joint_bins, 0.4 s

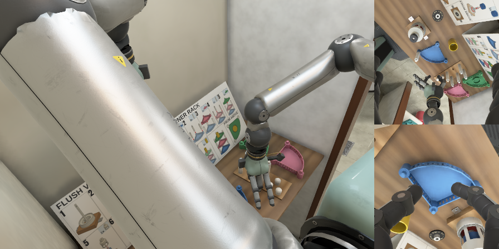R joints 83 28 -112 103 -66 -11 7, 453 -118 153, -1 2 -100, -92 40 1, 33, tips 0 -26 144, 23 102 129, 0 25 146, -23 102 129. L joints 136 15 -134 80 -72 48 -63, 599 173 535, -1 0 -100, 88 -47 -1, 126, tips 0 76 145, 23 -74 147, 0 -74 147, -23 -74 147. Torso joints 916. Base. Camera 80 309 916, 68 -36 -64, -55 -83 -12

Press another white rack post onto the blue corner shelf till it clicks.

128 155 119 107 143 134 55 68 128 128 128 128 128 128 128 128 128 128 128 128 128 128 128 128 128 128 128 255 128 128 128 128 128 128 128 128 128 128 128 128 128 128 128 128
